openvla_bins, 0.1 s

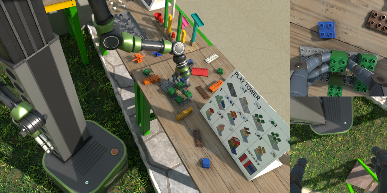R -487 203 1236, 0 62 79, 80 47 -37, 126, tips 0 -75 146, 12 74 147, -12 74 147. L 198 -68 1504, -1 58 81, 63 63 -45, 25, tips 0 20 144, 12 -21 146, -12 -22 146. Base. Camera 1942, 0 -62 -79

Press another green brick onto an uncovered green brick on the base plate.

128 128 128 128 128 128 255 128 128 128 128 128 128 128 128 128 128 129 129 128 128 128 20 128 127 127 128 128 128 128 127 128 128 128 128
